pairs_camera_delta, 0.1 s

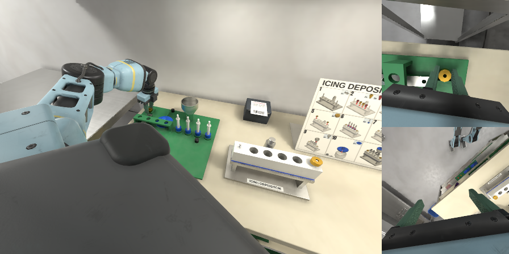R 424 161 -22, 0 73 68, -67 -51 55, 110. L -232 -99 852, -15 67 73, 45 -61 65, 29. Base. Head 48 43. Camera 1408, 0 -74 -68

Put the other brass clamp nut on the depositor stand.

R: position x=+0 y=+0 z=+0 | L: position x=+0 y=-7 z=-7 grip=-12 | base forward=+0 left=+0 turn_left=+0.0 | head pan=-0.1 tilt=+0.0
